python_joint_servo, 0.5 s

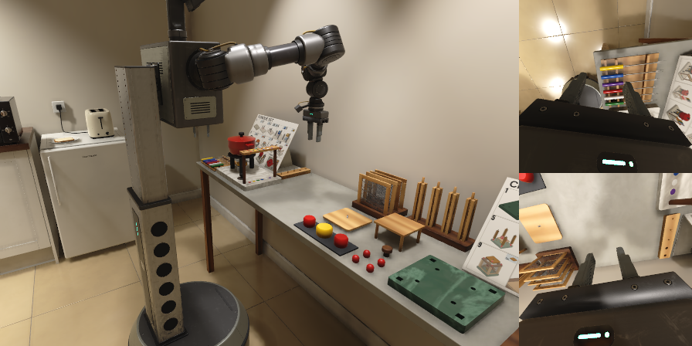R joints 104 20 -118 91 -67 13 -21, 564 -184 271, 0 -1 -100, -3 100 -1, 40. L joints 96 82 -120 109 -67 -10 5, 351 560 173, 2 5 -100, 93 -36 0, 66. Torso joints 876. Base. Camera -372 -1180 587, 52 79 -33, 84 -55 0
right.servo_j([1.819, 0.343, -2.053, 1.588, -1.175, 0.221, -0.365])
right.gripper.move(0.040)
left.servo_j([1.672, 1.432, -2.095, 1.906, -1.170, -0.178, 0.079])
left.gripper.move(0.066)
torso.move(0.876)
base.move(0.000, 0.000, 0.000)

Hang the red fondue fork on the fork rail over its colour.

right.servo_j([1.820, 0.342, -2.052, 1.587, -1.176, 0.223, -0.366])
left.servo_j([1.326, 1.413, -2.163, 2.094, -0.565, -0.812, -0.548])
left.gripper.move(0.020)
